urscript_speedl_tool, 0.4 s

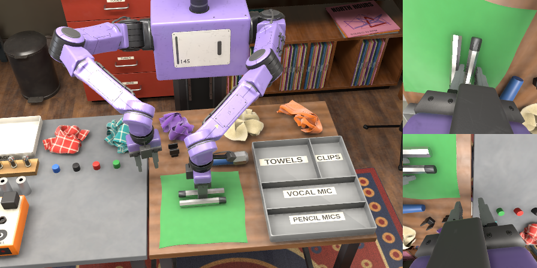R -190 1099 929, 1 100 0, -97 1 -25, 39. L -24 1157 870, 0 100 -1, -7 1 100, 27. Base. Camera 1177, -2 72 69, 100 2 0

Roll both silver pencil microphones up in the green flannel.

speedl(in_tool([0.005, -0.009, 0.002, 0.00, 0.00, -0.19]), a=5) # right
rq_move(148) # right
speedl(in_tool([0.001, 0.000, -0.022, 0.00, 0.00, 0.00]), a=5) # left
rq_move(182) # left
set_base([0.000, 0.000, 0.000])
